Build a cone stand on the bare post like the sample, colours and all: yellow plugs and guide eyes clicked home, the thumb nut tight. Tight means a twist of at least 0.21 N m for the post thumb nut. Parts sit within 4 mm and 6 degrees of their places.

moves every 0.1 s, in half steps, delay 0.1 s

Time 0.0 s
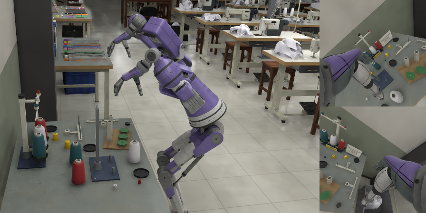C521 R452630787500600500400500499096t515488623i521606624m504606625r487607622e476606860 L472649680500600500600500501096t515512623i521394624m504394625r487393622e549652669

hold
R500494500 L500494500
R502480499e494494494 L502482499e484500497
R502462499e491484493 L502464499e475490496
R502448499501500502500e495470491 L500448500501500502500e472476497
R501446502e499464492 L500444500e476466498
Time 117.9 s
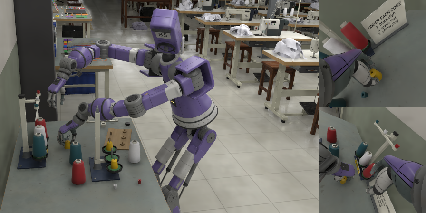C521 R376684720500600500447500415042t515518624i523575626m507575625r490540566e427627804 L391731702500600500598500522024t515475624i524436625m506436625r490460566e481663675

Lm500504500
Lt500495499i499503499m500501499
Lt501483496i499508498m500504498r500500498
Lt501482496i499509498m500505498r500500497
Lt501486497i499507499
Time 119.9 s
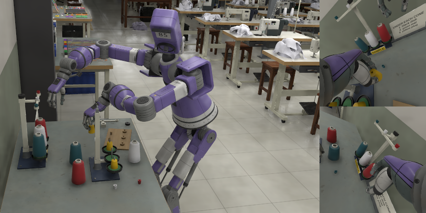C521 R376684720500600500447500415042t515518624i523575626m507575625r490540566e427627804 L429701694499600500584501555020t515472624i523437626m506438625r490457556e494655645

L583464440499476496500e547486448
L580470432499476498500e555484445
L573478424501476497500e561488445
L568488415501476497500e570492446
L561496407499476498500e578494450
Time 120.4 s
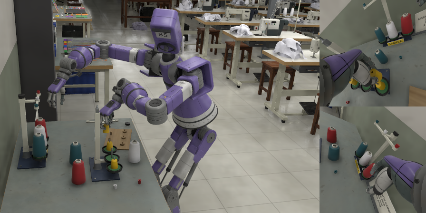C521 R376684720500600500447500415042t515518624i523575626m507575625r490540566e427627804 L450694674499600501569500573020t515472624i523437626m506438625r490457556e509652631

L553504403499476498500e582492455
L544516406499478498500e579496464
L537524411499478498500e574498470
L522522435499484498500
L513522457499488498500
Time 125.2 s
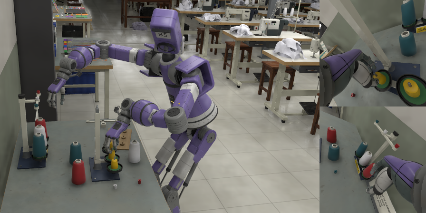C521 R376684720500600500447500415042t515518624i523575626m507575625r490540566e427627804 L455708651497600497559504580038t515481624i524427626m506428625r490458559e529655623

L502418440502536499500t500516500i500483500m500482500
L504412431502538499500r500501504
L502414427502538499500r500500502
L499420424502538499500t500502500
L495432424502538499500r500500501
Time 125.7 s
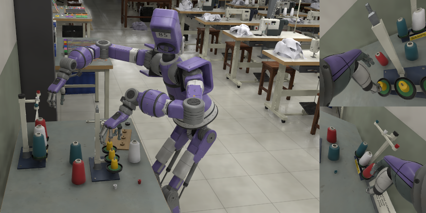C521 R376684720500600500447500415042t515518624i523575626m507575625r490540566e427627804 L455685632498600499584502554071t515497624i524410626m506410625r490460565e547641617

L482464430500534500500e527476497
L464500440500530500500e496490499
L441532451499532498500
L422552464499536498500
L410560474499538498500
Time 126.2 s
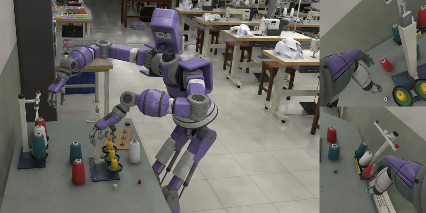C521 R376684720500600500447500415042t515518624i523575626m507575625r490540566e427627804 L444688619499600500596501530071t515497624i524410626m506410625r490460566e543640618

L409558481500538500500
L407556483500536500500
L413554486498536501500
L433540491498526501500
L458528495498518501500
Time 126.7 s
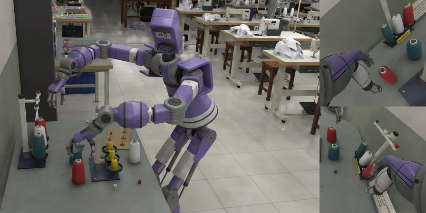C521 R376684720500600500447500415042t515518624i523575626m507575625r490540566e427627804 L422701615500600501600500498071t515497624i524410626m506410625r490460566e520647624

L478514499
hold
hold
hold
hold
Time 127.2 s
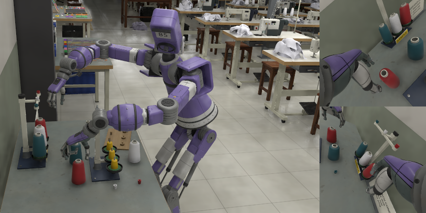C521 R376684720500600500447500415042t515518624i523575626m507575625r490540566e427627804 L420702615499600500600501496071t515497624i524410626m506410625r490460566e517648626

L501522510499500498500t500493500i500504500m500505500
L501544521
L501556527i500504500m500505500e498518505
L500552525t500495500i500504500m500505500
L502540518t500495500i500504500m500505500
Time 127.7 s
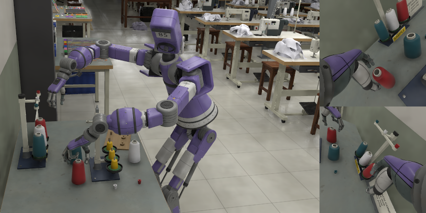C521 R376684720500600500447500415042t515518624i523575626m507575625r490540566e427627804 L420712619500600500600500496059t515490624i524415626m506416625r490460566e516652627

L501530515i500504500m500505500
L500512506t500496500i500505500m500505500
L501506504t500496500i500505500m500505500
Lt500501500i500505500m500505500
Li500505500m500505500
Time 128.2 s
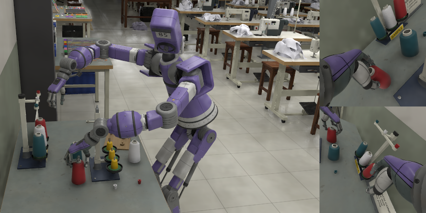C521 R376684720500600500447500415042t515518624i523575626m507575625r490540566e427627804 L421716621500600500600500496047t515485624i524422626m506423625r490460566e517654628

Li500506500m500499500
Li500506500
Lt500496500i499502500m500502500
Lt501486499i499505499m500507499r500500498
L500498500t502478497i499508498m500511498r500500497
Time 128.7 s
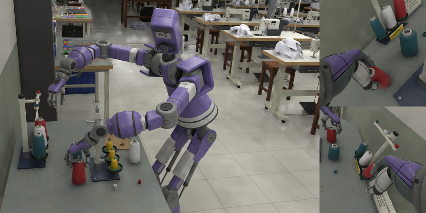C521 R376684720500600500447500415042t515518624i523575626m507575625r490540566e427627804 L421716621500600500600500496046t515486624i524425626m506425625r490460566e517654628

L504486499t502477496i499511497m500510497
L511466496t502477496i499513497m500512497r500500497
L533442493500502500500r500500497
L559426492
L576416493500506500500r500500497
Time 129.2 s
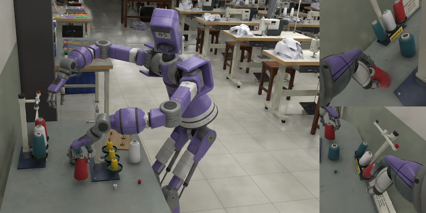C521 R376684720500600500447500415042t515518624i523575626m507575625r490540566e427627804 L427706620500600500600500495043t515485624i524426625m507426625r490460561e524649623

L583414496502508499500e586458468
L582418505502508499500r500499497e584456475
L583418514502508499500
L581416525501510497500
L576420535501510497500r500499499
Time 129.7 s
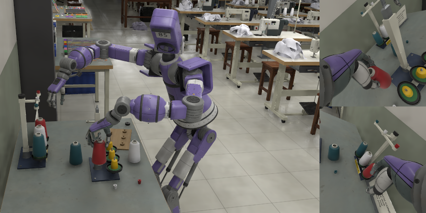C521 R376684720500600500447500415042t515518624i523575626m507575625r490540566e427627804 L448685622500600499599500488043t515485624i524426625m507426625r490459557e545639617

L570420550502510499500
L562426563502508499500
L549434580502508499500r500499499
L535448596501510497500
L513476605501510497500e487484498
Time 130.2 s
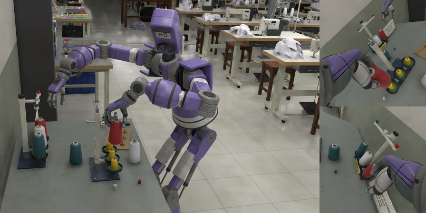C521 R377684720500600500447500415042t515518624i523575626m507575625r490540566e427627804 L462668639500600499598500481043t515485624i524426625m507426625r490457556e556634617

L489502610502510499500
L470530602502508499500
L456548594502508499500
L449560583500508500500
L448560569500508500500
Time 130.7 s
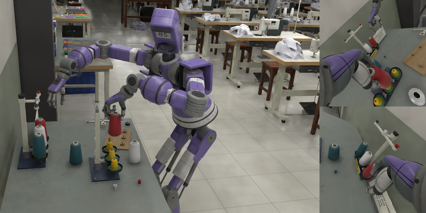C521 R376684720500600500447500415042t515518624i523575626m507575625r490540566e427627804 L455675664501600500596499473043t515485624i524426625m507426625r490457556e540636618

L460552550500506500500
L473536531501504502500
L486518513
hold
L500500500
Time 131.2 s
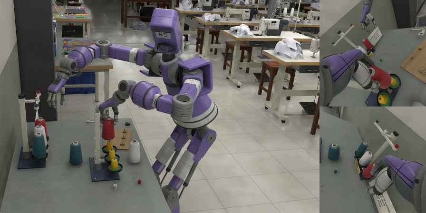C521 R376684720500600500447500415042t515518624i523575626m507575625r490540566e427627804 L448684671501600500596499470043t515485624i524426625m507426625r490457556e531641620

hold
hold
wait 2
L502500512499502498500
L503502522e484492503
L505504526497500497500
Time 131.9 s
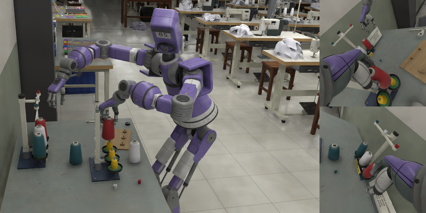C521 R376684720500600500447500415042t515518624i523575626m507575625r490540566e427627804 L449684674501600499595498470043t515485624i524426625m507426625r490457556e530641620

L505506520
L503506514497500499500
L503510508
L501518504
L501528502
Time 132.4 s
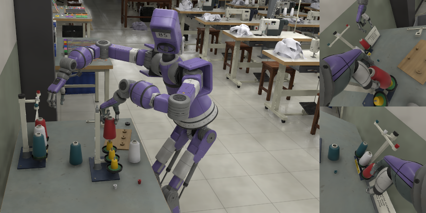C521 R376684720500600500447500415042t515518624i523575626m507575625r490540566e427627804 L449687677502600498595497470043t515485624i524426625m507426625r490457556e528641621

L500540500
L500550500
L500552500
L500544500
L500534500
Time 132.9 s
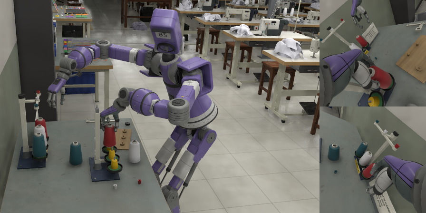C521 R376684720500600500447500415042t515518624i523575626m507575625r490540566e427627804 L449698677503600498595497470043t515485624i524426625m507426625r490457556e529647621

L500520500
L500510500
L500502500
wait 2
Lt501488498i499506499m500505498
L500498500t501500500i500501500m500501500
L500496500t500501500i500499500m500499500
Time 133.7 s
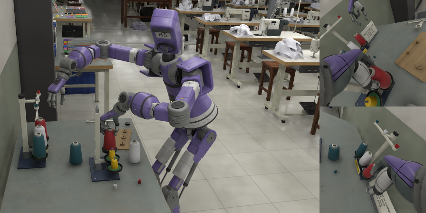C521 R376684720500600500447500415042t515518624i523575626m507575625r490540566e427627804 L449701677502600498595497470045t515486624i524426625m507426625r490457556e529649622

L500494500t500501500i500498500m500498500
L500486500t500501500i500497500m500497500
L504474499500502500500t500502500i500497500m500497500
L517454494500512500500t500507500i500491500m500491500r500501504
L535440490502522499500t500510500i499487500m500487500r500502506
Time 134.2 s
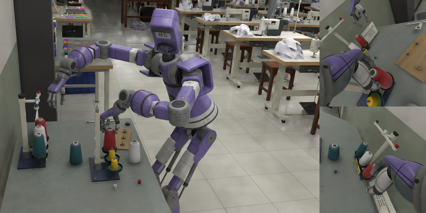C521 R376684720500600500447500415042t515518624i523575626m507575625r490540566e427627804 L451696676502600498594497467053t515489625i525421625m507421625r490458557e530646621

L557440482503532501500t500507500r500502508e563456480
L575456478503536501500
L584494473503536501500r500500504
L582532474502536499500r500500502
L569562480502536499500
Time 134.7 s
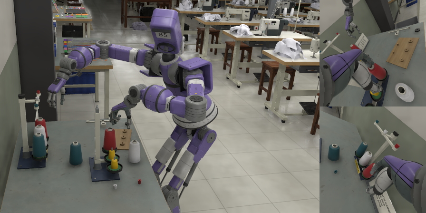C521 R377684720500600500447500415042t515518624i523575626m507575625r490540566e427627804 L468690671500600499581499441071t515497624i524410625m507410625r490459565e550640617

L555570487502534499500
L535560492502526499500
L520540497502516499500
L508520499
hold
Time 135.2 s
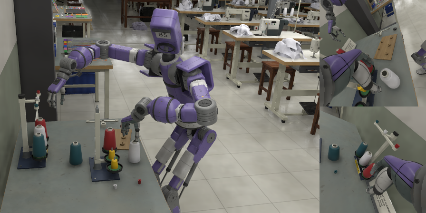C521 R376684720500600500447500415042t515518624i523575626m507575625r490540566e427627804 L477702669500600500567500426071t515497625i524410625m507410625r490460566e557644618

hold
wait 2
L507522508t500495500i500505500m500505500
L516542516
L519554519i500505500m500505500
L518550515t499496500i500505500m500505500
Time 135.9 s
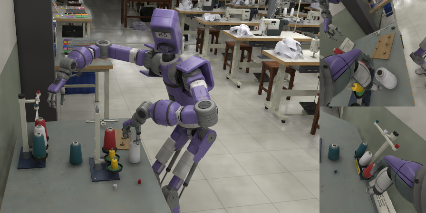C521 R376684720500600500447500415042t515518624i523575626m507575625r490540566e427627804 L479709672500600500568500426062t516492625i524415625m507415625r490460566e558646619

L515542514t499496500i500505500m500505500
L510526509t500496500i500505500m500505500
L506514504t500496500i500505500m500505500
Lt500496500i500505500m500505500
Lt500496500i500505500m500505500
